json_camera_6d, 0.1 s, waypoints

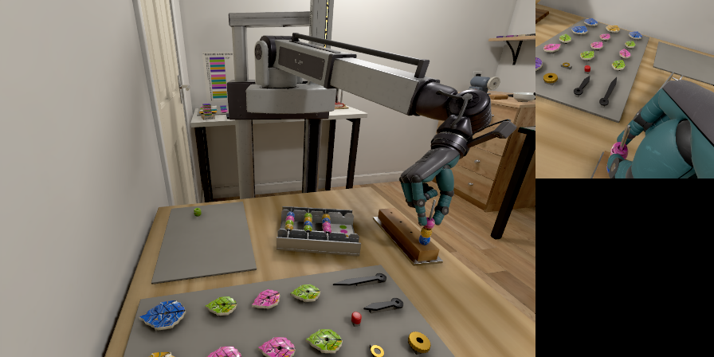R 305 75 528, 6 100 -3, -99 6 -9, 0, tips 15 36 121, 16 64 122, 7 33 70, -8 28 64, -17 31 56. Camera 372, -2 -92 -40
{"arm": {"position": [0.305, 0.075, 0.528], "rotation": [0.091, -0.040, -0.995, -0.994, 0.061, -0.093], "gripper": 0.000, "thumb": [0.015, 0.036, 0.121], "index": [0.016, 0.064, 0.122], "middle": [0.007, 0.033, 0.070], "ring": [-0.008, 0.028, 0.064], "little": [-0.017, 0.031, 0.056]}}

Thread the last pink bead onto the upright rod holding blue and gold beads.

{"arm": {"position": [0.304, 0.076, 0.528], "rotation": [0.090, -0.039, -0.995, -0.994, 0.062, -0.093], "gripper": 0.000, "thumb": [0.016, 0.045, 0.118], "index": [0.017, 0.055, 0.121], "middle": [0.007, 0.032, 0.070], "ring": [-0.008, 0.029, 0.063], "little": [-0.016, 0.030, 0.058]}}
